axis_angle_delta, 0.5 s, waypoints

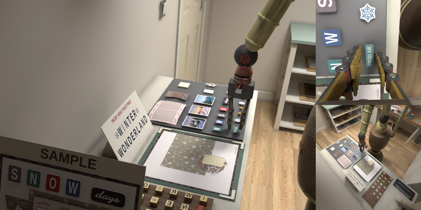R 451 9 46, -1 -1 -100, -100 1 1, 27. Base. Camera 415 1258 729, 24 -86 -45, -96 -29 4

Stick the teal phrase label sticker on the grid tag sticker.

position: -0.1 0.0 -1.4; rotation: 0.67 -0.12 -0.73 0.7
base: 0.0 0.0 0.0
